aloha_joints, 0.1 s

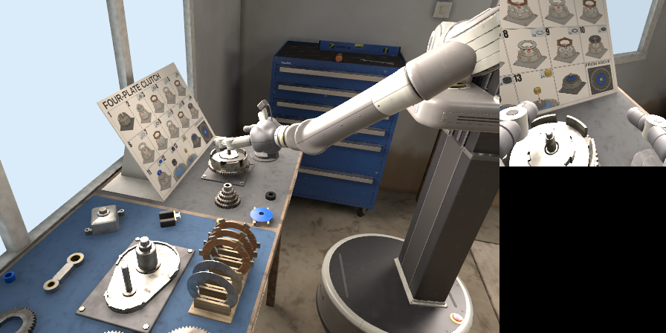R joints -78 76 -50 110 -79 30 -113, 668 120 112, 78 -55 -30, -58 -82 0, 107, tips 0 -66 176, 30 123 158, 0 64 178, -30 124 158. Torso joints 819. Camera 548 1079 570, 6 -86 -51, -99 -10 4
[-1.357, 1.320, -0.874, 1.915, -1.380, 0.521, -1.978, 0.70, 0.000, -0.066, 0.176, 0.030, 0.123, 0.158, 0.000, 0.064, 0.178, -0.030, 0.124, 0.158, 0.819]

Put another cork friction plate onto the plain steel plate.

[-1.340, 1.348, -0.849, 1.887, -1.364, 0.541, -1.982, 0.71, 0.000, -0.067, 0.176, 0.030, 0.125, 0.157, 0.000, 0.065, 0.178, -0.030, 0.125, 0.157, 0.819]
